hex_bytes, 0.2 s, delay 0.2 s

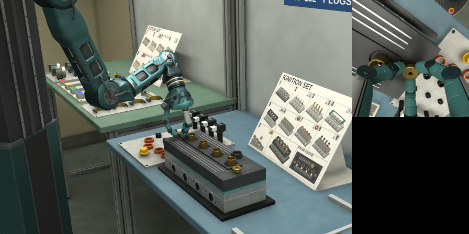R -19 593 1560, 0 100 0, -51 0 86, 20, tips 0 -18 151, 16 9 151, -17 10 151. Base. Camera 715, -2 33 95, 100 6 0

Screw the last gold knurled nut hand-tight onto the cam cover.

7FC8088038027FC2E9D878008008008008008007FD80E802800800800
